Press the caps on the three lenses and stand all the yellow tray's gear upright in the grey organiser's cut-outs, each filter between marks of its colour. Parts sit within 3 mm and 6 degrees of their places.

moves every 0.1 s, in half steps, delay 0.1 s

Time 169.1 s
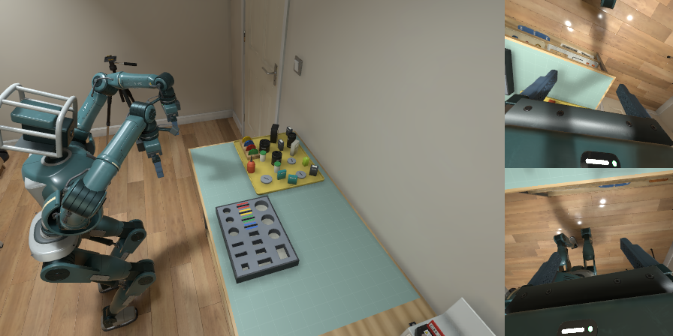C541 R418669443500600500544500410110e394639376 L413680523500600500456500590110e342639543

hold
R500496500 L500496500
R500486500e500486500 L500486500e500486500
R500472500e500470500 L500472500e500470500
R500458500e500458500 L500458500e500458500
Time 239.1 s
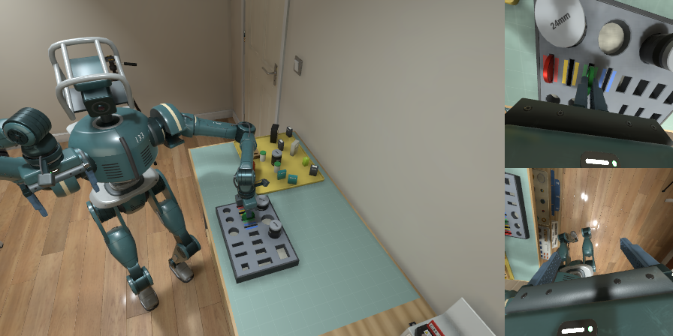C541 R391635370500600500427500432110e319605373 L501732440507600502531500405006e495680513

L500522500
L500514500
L500506500
L500502500
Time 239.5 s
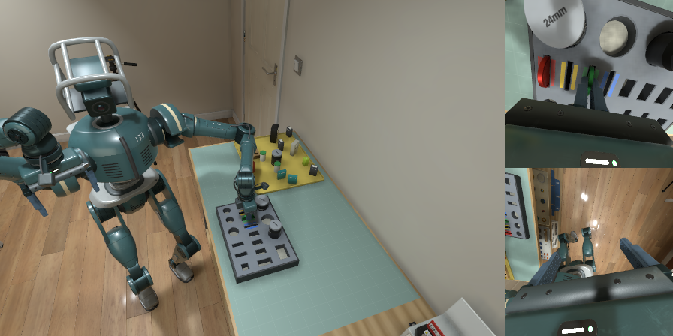C541 R391635370500600500427500432110e319605373 L501735440507600502531500405006e495681513

hold
hold
L500500500500500500509
hold
hold
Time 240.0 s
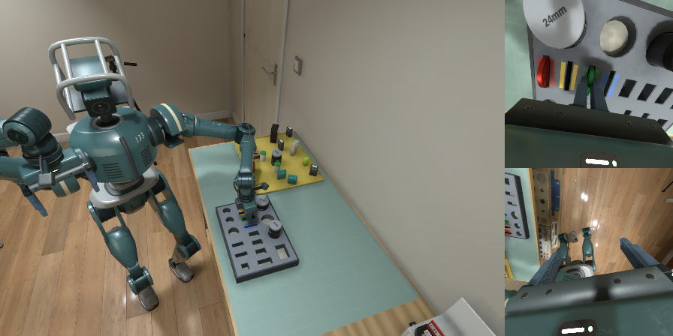C541 R391635370500600500427500432110e319605373 L501735440507600502531500405015e495681513

hold
L500492500
L500476500
L500458504
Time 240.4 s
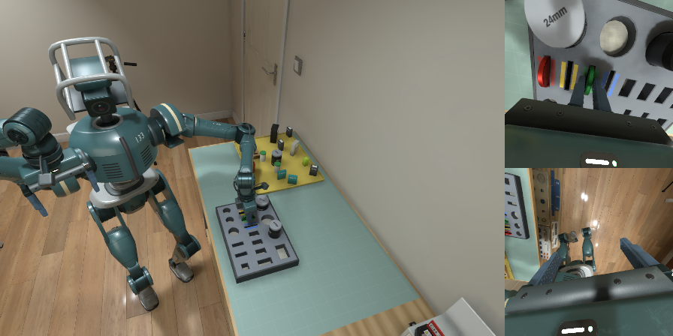C541 R391635370500600500427500432110e319605373 L501733440507600502531500405015e495680513

L502450515
L504454540501502502500
L511464573499504503500
L514474597
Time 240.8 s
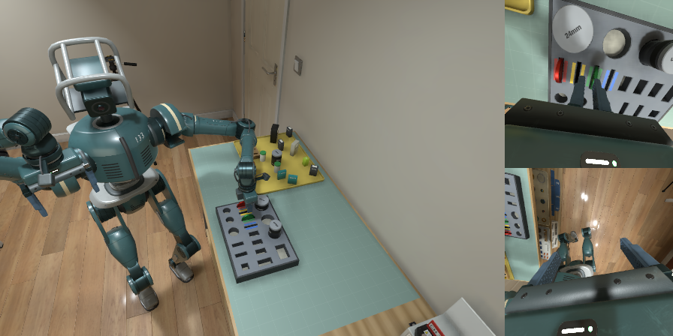C541 R391636369500600500427500432110e319605373 L502724448506600502530500405015e494675521

L516482608499504503500
L517488612501504502532
L517492612501504502500
L518494614499504503500
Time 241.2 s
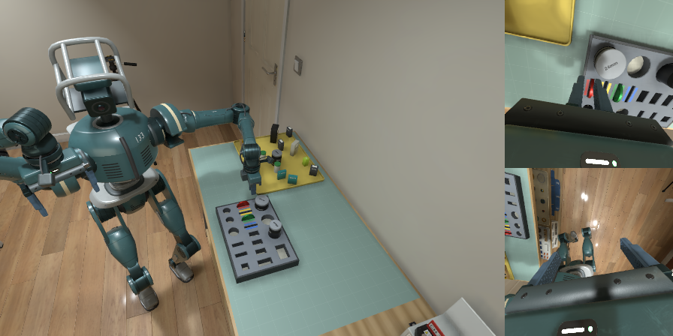C541 R391635370500600500427500432110e319605373 L505721468505600501528500404023e489670538

L519494611
L519496611499502503500
L517498612501504502500
L518500614501504502500
